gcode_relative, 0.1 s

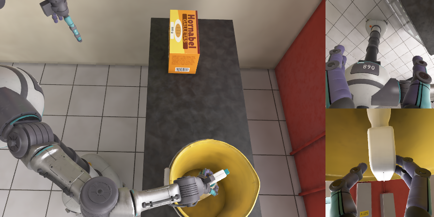R 336 -581 261, 61 -19 -77, 30 95 0, 33, tips 0 -22 96, 8 22 97, -8 22 97. L 273 -45 565, 0 0 -100, 0 -100 0, 83, tips 0 50 96, 8 -49 97, -8 -49 97. Camera 100 -574 1077, 33 31 -89, 72 -70 2

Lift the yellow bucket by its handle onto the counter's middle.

T1 G91 G1 X-1.7 Y0.4 Z3.4 A0.0 B0.0 C0.0 S33.6
